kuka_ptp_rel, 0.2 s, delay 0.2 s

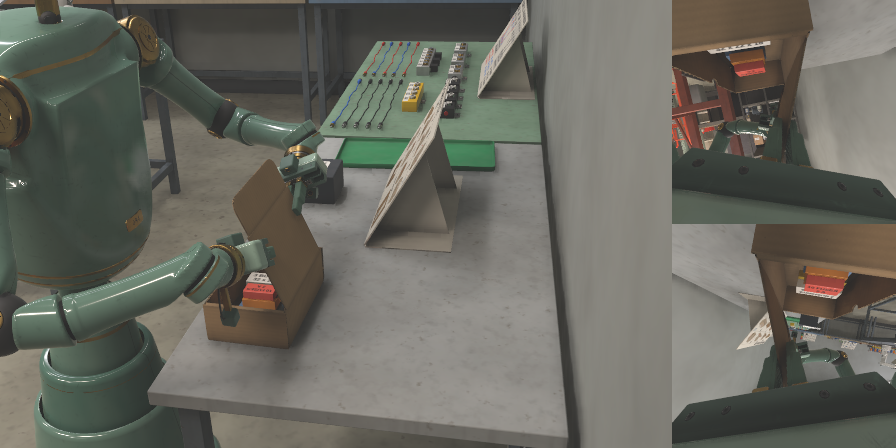R joints 24 36 -30 104 116 -66 112, 444 -78 169, 14 93 -34, -92 0 -40, 9. L joints 25 42 -33 105 120 -60 107, 441 94 174, 16 -93 -33, 91 2 40, 7. Torso joints 369. Base. Camera 886 -1151 805, -25 86 -45, 97 26 -4

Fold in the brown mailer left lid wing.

R: PTP_REL {A1 -6.10, A2 -2.04, A3 3.07, A4 1.43, A5 -1.47, A6 2.34, A7 -13.44}
R: GRIP(7.4)
L: PTP_REL {A1 -6.22, A2 -2.16, A3 3.53, A4 0.87, A5 -0.48, A6 1.86, A7 -13.64}
L: GRIP(5.1)
